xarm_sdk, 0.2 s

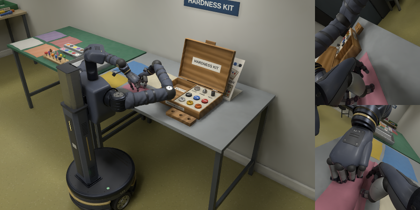R 461 -11 18, -21 -1 -98, -6 100 0, 21, tips 15 22 124, 15 73 126, 6 43 74, -10 40 66, -21 39 60. L 390 -15 18, 21 0 -98, -7 100 -1, 21, tips 15 -22 124, 16 -72 125, 6 -44 74, -10 -40 66, -22 -39 60. Base. Camera -859 -1468 1123, 60 59 -55, 69 -72 -1
right.set_servo_cartesian([461.4, -11.4, 18.5, 179.8, -12.1, -176.4])
right.set_gripper_position(189)
right.move_thumb(15.4, 21.6, 124.0)
right.move_index(15.3, 72.9, 125.7)
right.move_middle(6.1, 43.1, 73.9)
right.move_ring(-9.6, 40.4, 65.9)
right.move_little(-21.3, 39.3, 59.9)
left.set_servo_cartesian([389.8, -14.9, 17.9, -179.2, 12.0, -176.0])
left.set_gripper_position(188)
left.move_thumb(15.2, -21.5, 124.1)
left.move_index(15.6, -71.9, 125.3)
left.move_middle(6.3, -43.6, 74.1)
left.move_ring(-10.0, -40.3, 66.2)
left.move_little(-21.7, -39.1, 59.6)
base.move(0.0, 0.0, 0.0)

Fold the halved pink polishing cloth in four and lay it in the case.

right.set_servo_cartesian([461.5, -11.3, 14.3, 179.8, -12.1, -176.4])
right.set_gripper_position(187)
right.move_thumb(15.4, 21.4, 124.0)
right.move_index(14.9, 72.4, 124.8)
right.move_middle(6.1, 43.1, 74.0)
right.move_ring(-9.6, 40.4, 66.0)
right.move_little(-21.1, 39.3, 60.0)
left.set_servo_cartesian([389.4, -15.8, 14.8, -179.1, 12.0, -176.0])
left.set_gripper_position(190)
left.move_thumb(15.4, -21.5, 124.1)
left.move_index(15.6, -72.0, 125.2)
left.move_middle(6.2, -43.9, 73.8)
left.move_ring(-9.4, -40.3, 65.9)
left.move_little(-21.3, -39.6, 59.4)
